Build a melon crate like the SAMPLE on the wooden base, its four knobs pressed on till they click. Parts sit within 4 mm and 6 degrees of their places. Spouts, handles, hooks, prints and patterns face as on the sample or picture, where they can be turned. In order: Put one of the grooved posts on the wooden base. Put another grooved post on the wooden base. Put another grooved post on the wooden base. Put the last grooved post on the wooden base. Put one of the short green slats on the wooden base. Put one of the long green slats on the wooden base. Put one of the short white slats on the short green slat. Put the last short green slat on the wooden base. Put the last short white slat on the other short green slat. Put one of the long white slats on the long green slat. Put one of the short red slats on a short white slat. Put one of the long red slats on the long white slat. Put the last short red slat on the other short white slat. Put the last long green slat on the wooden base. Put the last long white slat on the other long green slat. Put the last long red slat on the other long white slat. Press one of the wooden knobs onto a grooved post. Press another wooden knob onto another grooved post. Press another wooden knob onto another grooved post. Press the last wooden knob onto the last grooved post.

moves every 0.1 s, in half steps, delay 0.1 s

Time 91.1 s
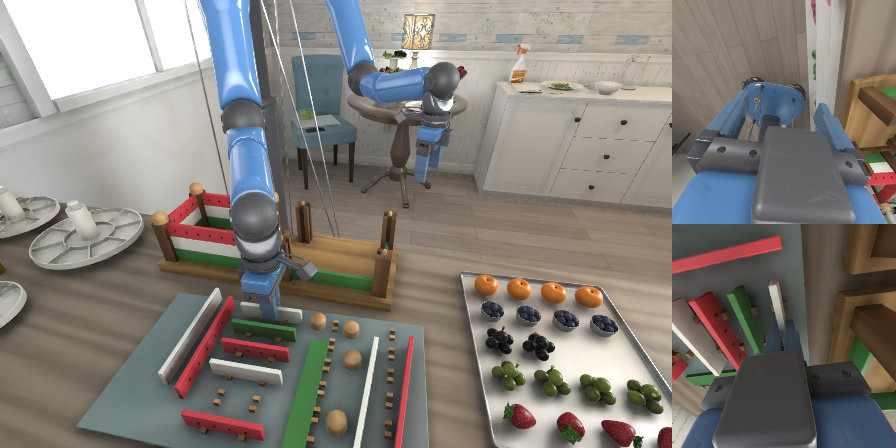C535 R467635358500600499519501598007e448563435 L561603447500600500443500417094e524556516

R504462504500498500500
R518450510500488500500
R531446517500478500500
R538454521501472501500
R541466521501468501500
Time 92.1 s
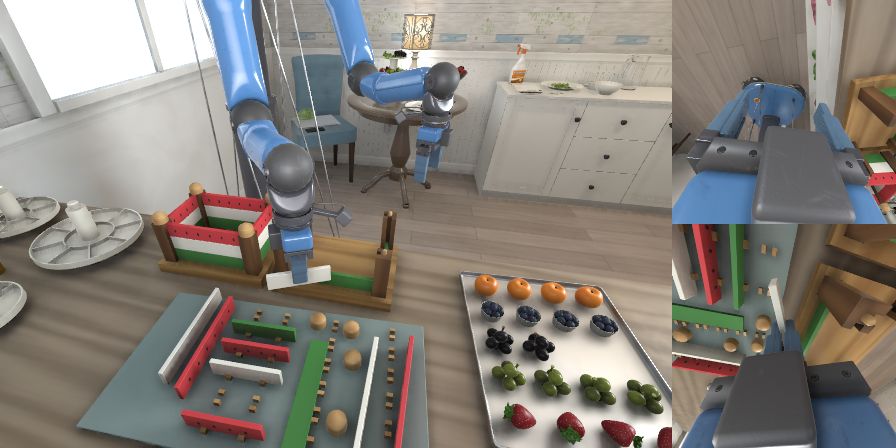C535 R483617365500600499477501597007e452564440 L561603447500600500443500417094e524556516

R544478521500466500500
R544478521500464500500
R542478520500464500500
R542478520501466499500
R544478521501466499500
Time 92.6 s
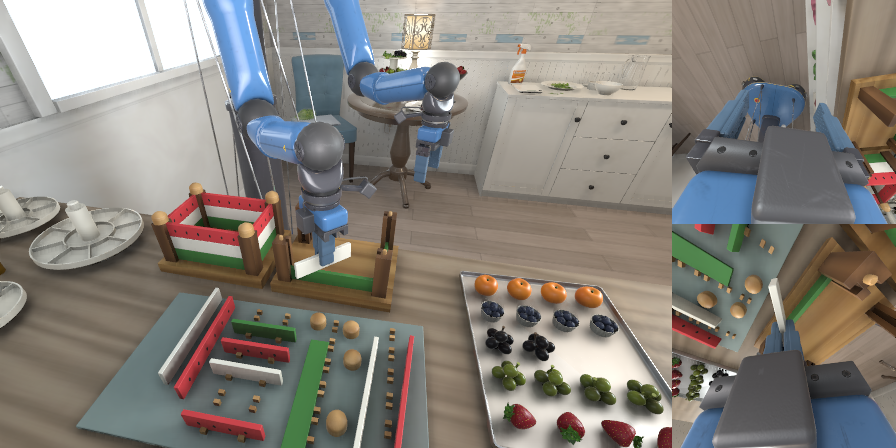C535 R495611372500600499446501584007e456564441 L562603447500600500443500417094e524556516

R544478521500466500500
R544478521500466500500
R544478521500466500500
R542478523500466500500
R544478521500464500500
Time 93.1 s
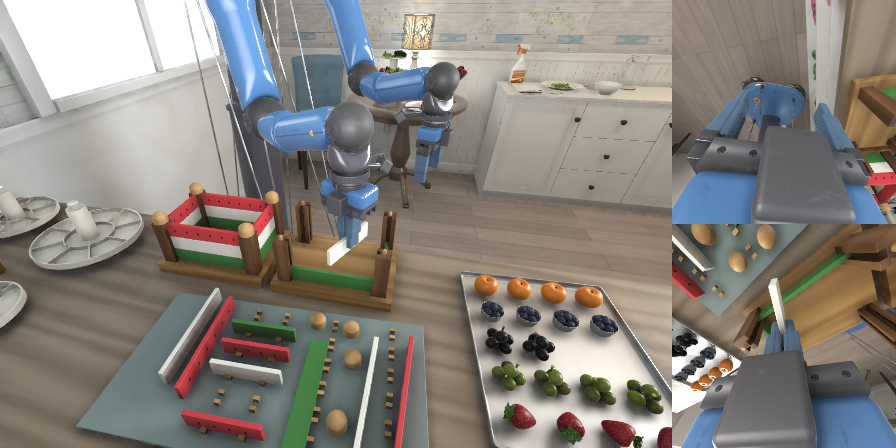C535 R507605378501600499421501561007e460563441 L562603447500600500443500417094e524556516

R544478521501464499500
R544478521501466499500
R545480523500468500500
R550484524500474500500
R550492524500480500500
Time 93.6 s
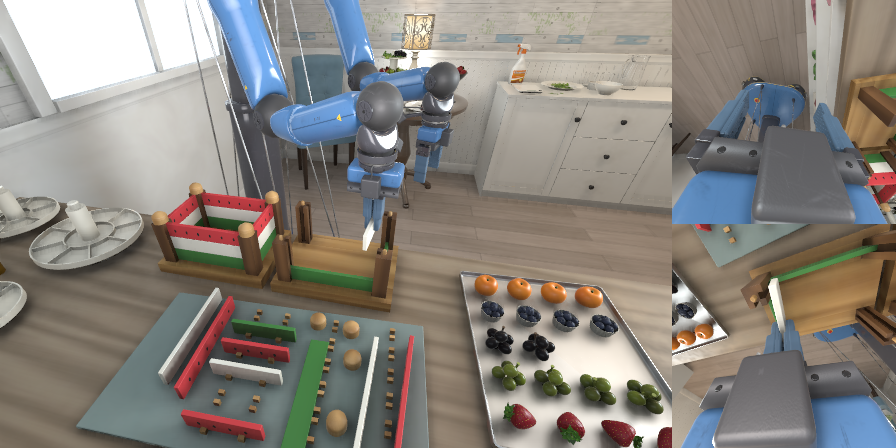C535 R520599384501600500405501532007e466561441 L561603447500600500443500417094e524556516

R534506517500488500500
R516516507
R503512503
R499504501
hold
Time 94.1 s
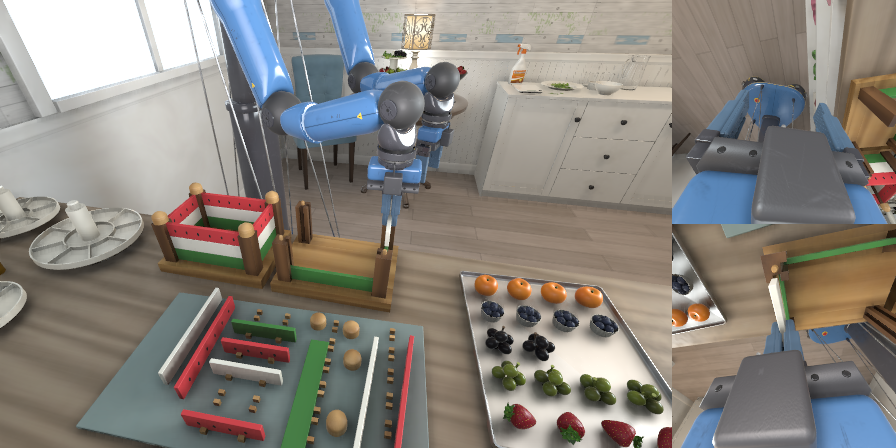C535 R527601388501600500402501522007e470560441 L562603447500600500443500417094e524556516

hold
R499504499
R499510499501500501500
R497512500
R500512500
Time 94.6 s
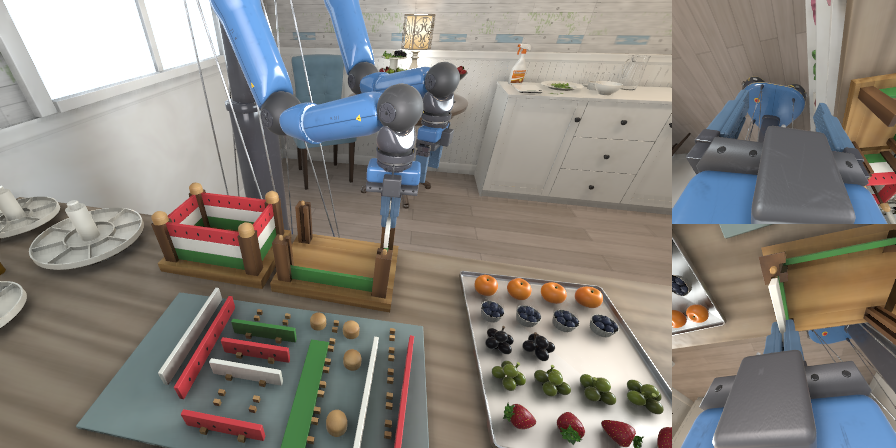C535 R527602387500600500403500522007e470560441 L562603447500600500443500417094e524556516

R500514500
R499512501
R499508501
R500502500
hold
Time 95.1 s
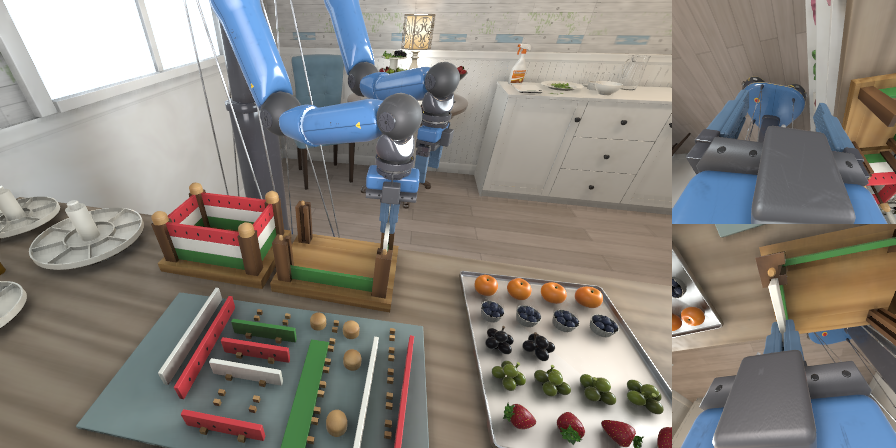C535 R527606387500600501403500522007e469560441 L562603447500600500443500417094e524556516

hold
R500512500
R500528500
R499542501
R499550501
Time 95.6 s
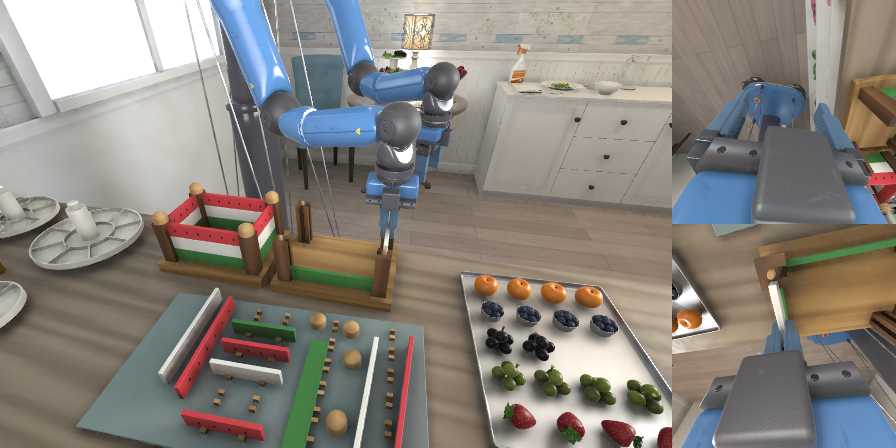C535 R527610387500600501403500522007e469560442 L561603447500600500443500417094e524556516

R500550500
R500544500
R500530500
R500518500500500500513
hold
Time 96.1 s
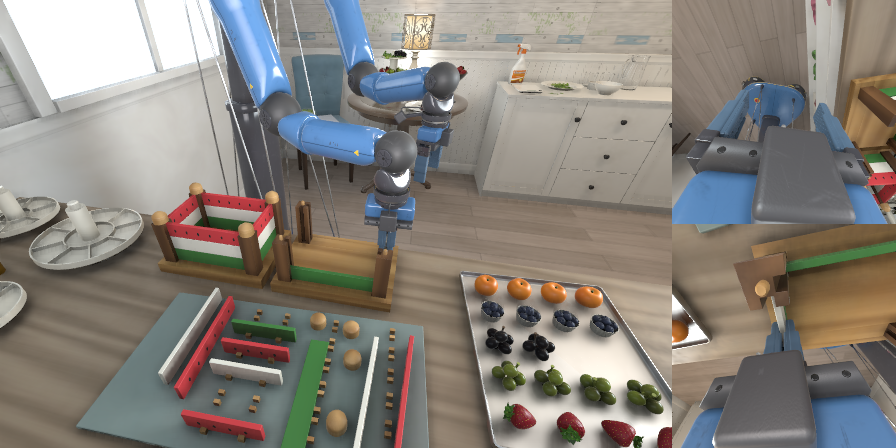C535 R527621387500600501403500522007e469561442 L561603447500600500443500418094e524556516

hold
hold
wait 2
R499500501
hold
hold
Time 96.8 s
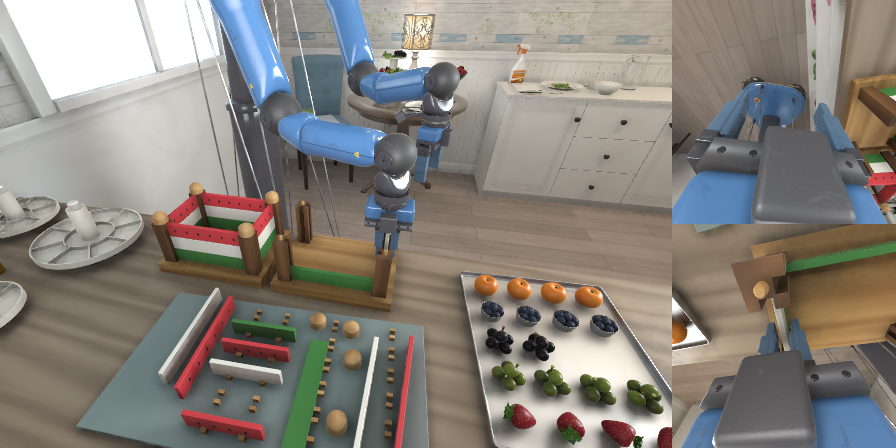C535 R527622387500600501403500522020e469561442 L562603447500600500443500417094e524556516

hold
R500480500
R494460500500498500500
R479454499500490500500
R459460496501482499504
R446474494504472499500
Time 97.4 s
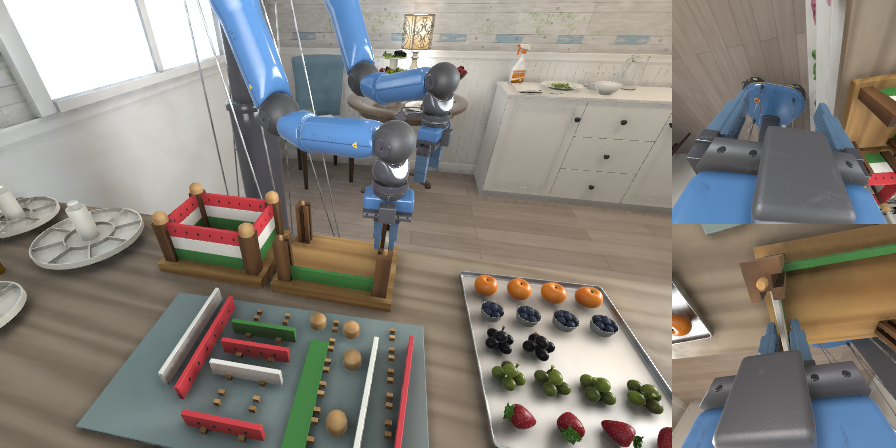C535 R525615387500600501402500519020e467561443 L562603447500600500443500417094e524556516

R439490493506466500500
R439498490504464501500
R443500489504464501500
R445500487504464501500
R443500486504464501500
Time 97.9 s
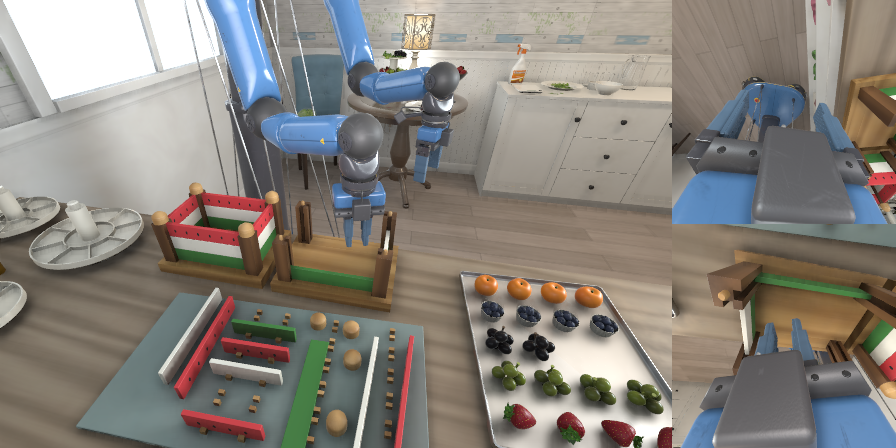C535 R509612385500600505401501488024e460564444 L561603447500600500443500417094e524556516

R442500484504464501500
R443500480504464501500
R443500477504462504500
R445500476504462504500
R448500473503464503500
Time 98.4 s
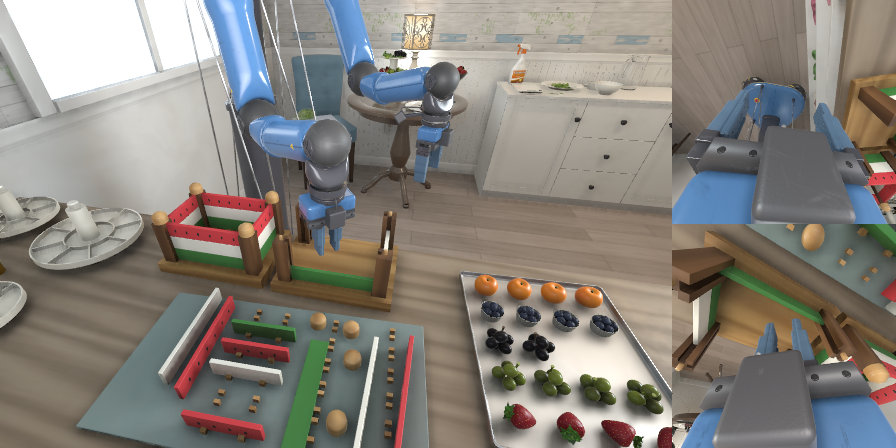C535 R493612379496600508411500454024e455565443 L561603447500600500443500417094e524556516

R449500469503464503500
R449502469504464504500
R450504468504464504500
R452506463503462503500
R453508462501462504500
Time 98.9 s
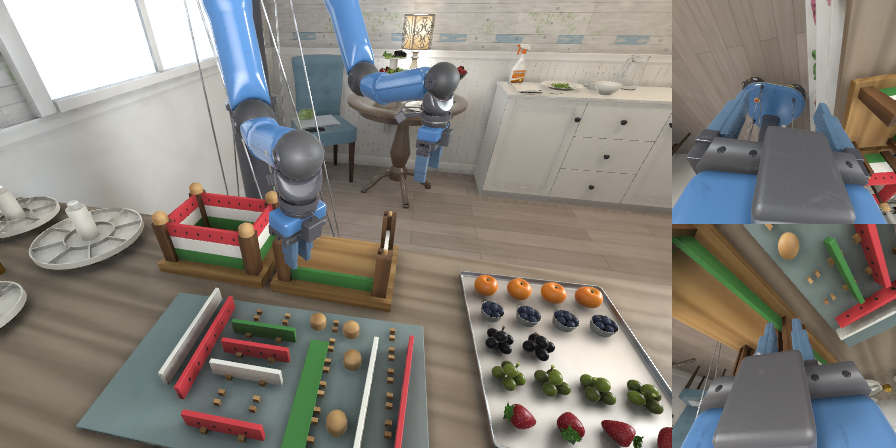C535 R479612371490599510433501426024e453563438 L562603447500600500443500417094e524556516

R456508462501464504500
R459510459501464504500
R459512456501464504500
R460514455501464504500
R459520451501468504500
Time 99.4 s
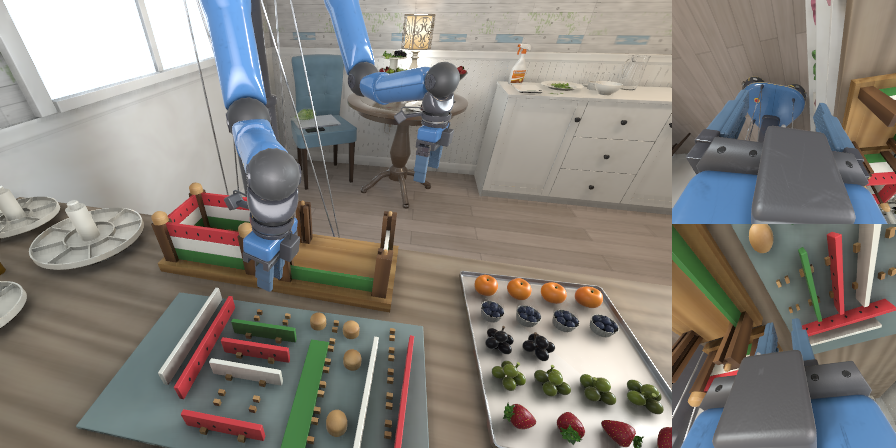C535 R467615359484598507463501407024e452561431 L562603447500600500443500417094e524556516

R459524451500476503500
R472524466499488501500
R486522483499496501500
R496512493
R500502500
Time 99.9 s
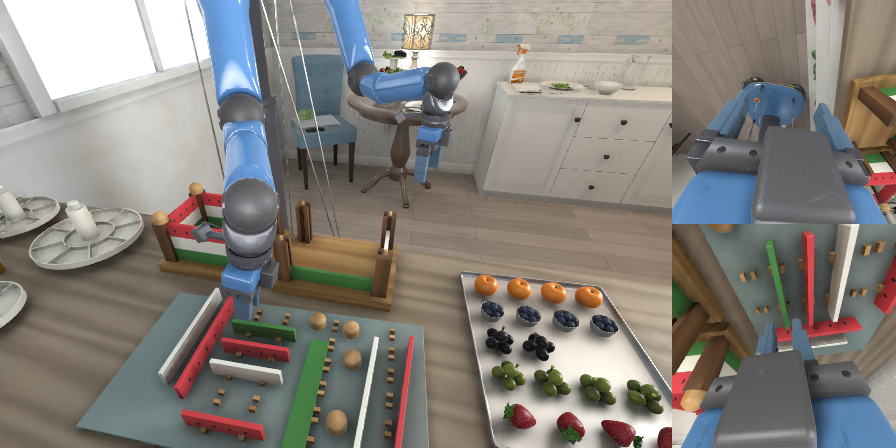C535 R458622349480598505481501402024e451557424 L561603447500600500443500417094e524556516

hold
hold
R501516501
R501532501
R500542500497500500500
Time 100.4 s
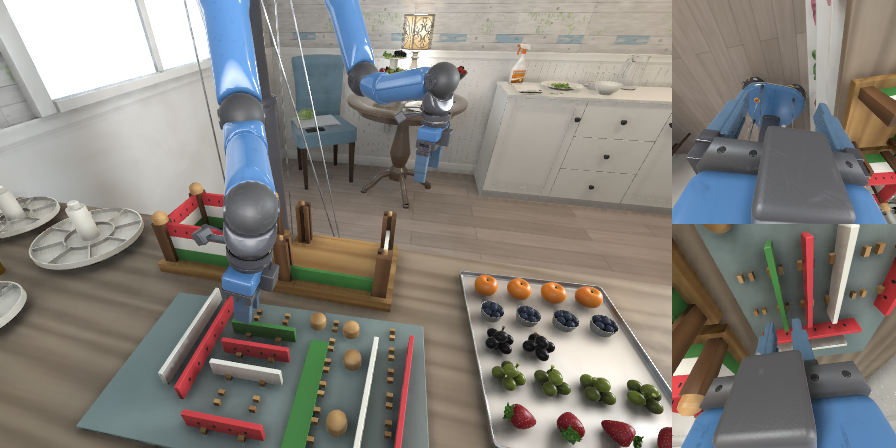C535 R458625349480598505481501402024e451556423 L561603447500600500443500417094e524556516

R500544500
R500534503
R500520500
R500510500
hold
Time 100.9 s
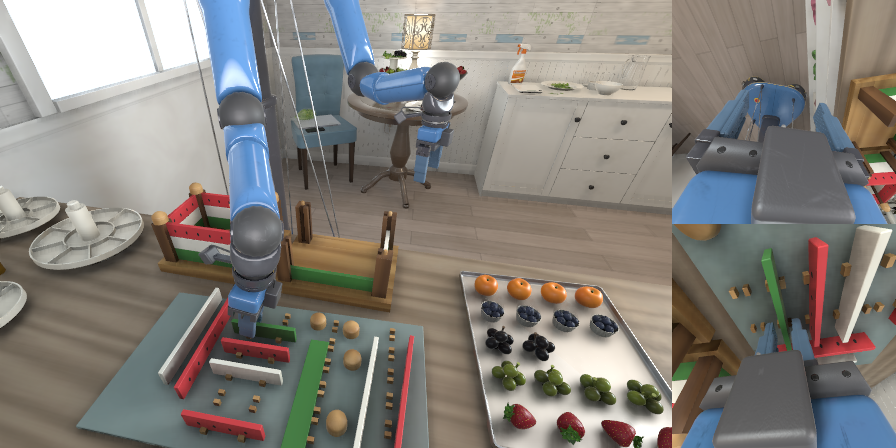C535 R458634349480598503481499402024e451556422 L562603447500600500443500417094e524556516

hold
R500500500500500500476
hold
hold
hold
hold
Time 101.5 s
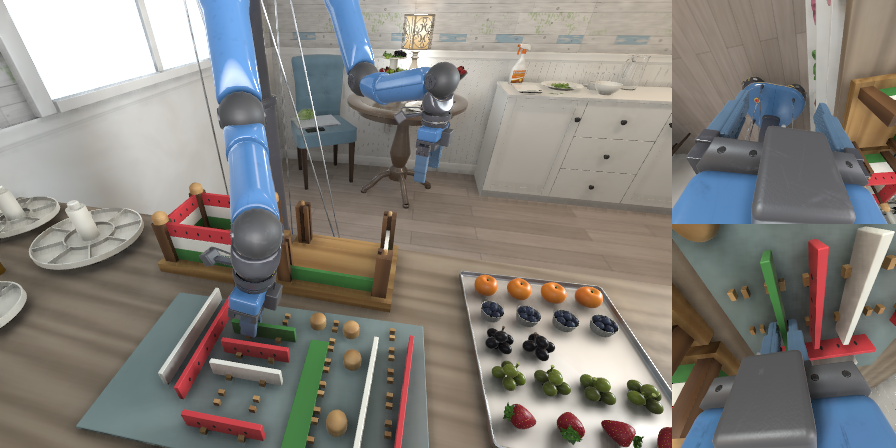C535 R458634349480598503481499402008e452556422 L561603447500600500443500417094e524556516

hold
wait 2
R500480503
R501458504500496500500
R503446511500484500500
R506440520500474500500
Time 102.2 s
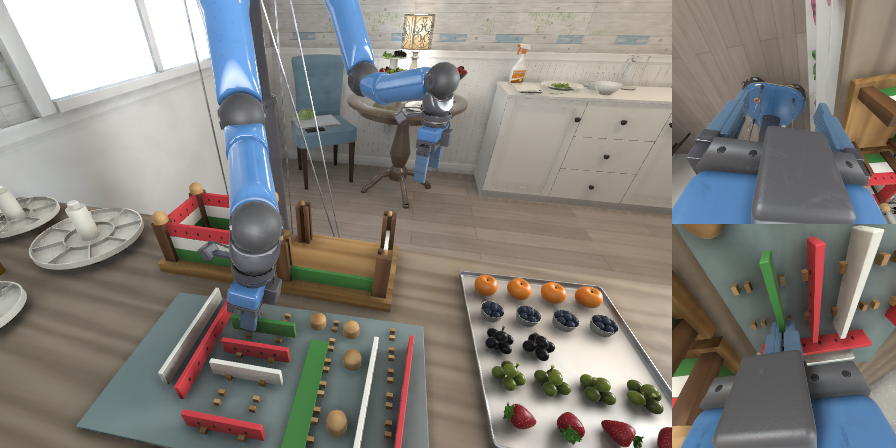C535 R458630349480598503482499402007e451557424 L561603447500600500443500417094e524556516

R507444524500468500500
R507454524501466501500
R507460524501464501500
R509462525501464501500
R510462527500464500500
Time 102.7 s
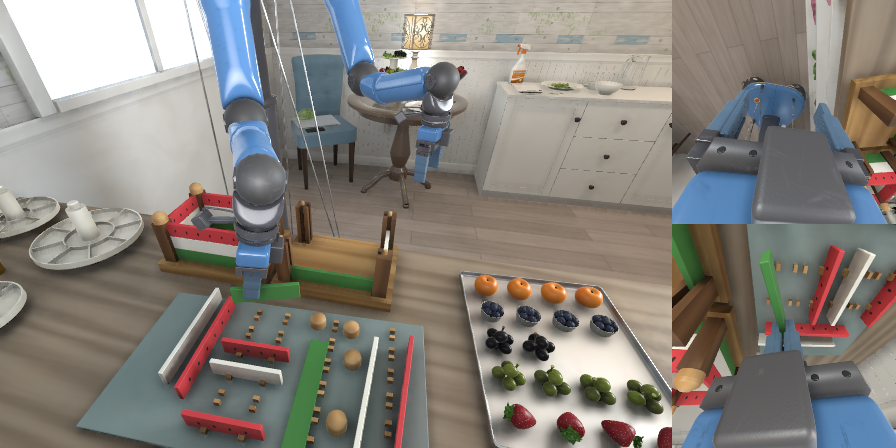C535 R460616355480598497512499401007e450562434 L562603447500600500444500417094e524556516

R511462528501464499500
R510462530501464499500
R510462530500464500500
R510464530501464501500
R511466531501464501500
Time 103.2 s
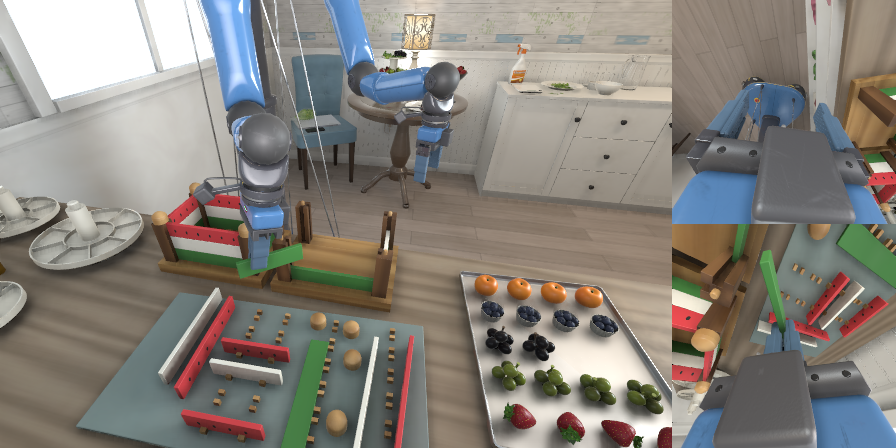C535 R463605363483598490546499411007e449565443 L561603447500600500443500417094e524556516

R513468535500464500500
R513472538500464500500
R514478540500464500500
R516480541500464500500
R516486544500464500500
